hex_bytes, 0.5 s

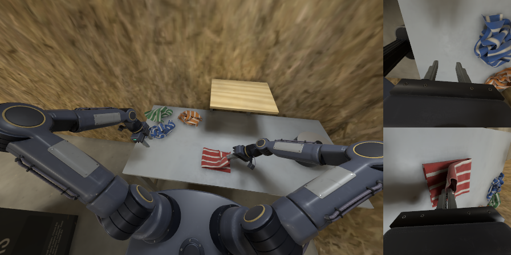R 227 727 332, -59 80 11, -78 -60 15, 2. L -253 648 398, 22 98 -3, 13 0 99, 44. Base. Head 8 52. Camera 790, 0 79 61, 100 0 0

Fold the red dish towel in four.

7FF6898597878027FEF5A800800800800800800996800800800800800
